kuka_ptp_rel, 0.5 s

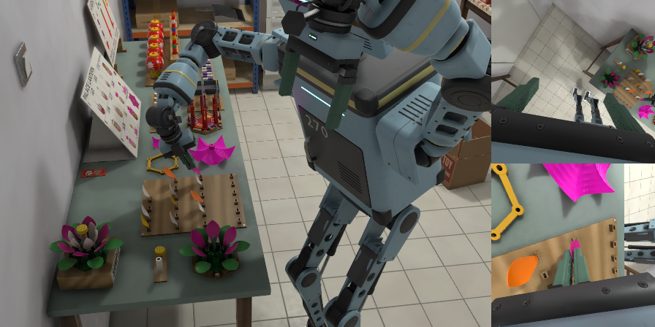R joints 104 73 -118 102 -79 73 -43, 322 -419 66, -35 16 -92, -84 37 39, 5. L joints -6 147 60 62 127 -113 25, 446 318 688, 21 0 -98, 0 -100 0, 110. Torso joints 470. Base. Camera 898 867 1084, -42 -69 -59, -85 52 0

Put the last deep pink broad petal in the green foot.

R: PTP_REL {A1 5.12, A2 -8.98, A3 5.19, A4 6.78, A5 0.96, A6 9.98, A7 2.21}
R: GRIP(0.0)
L: PTP_REL {A1 -0.21, A2 -0.01, A3 -0.05, A4 -0.01, A5 -0.03, A6 0.11, A7 -0.05}
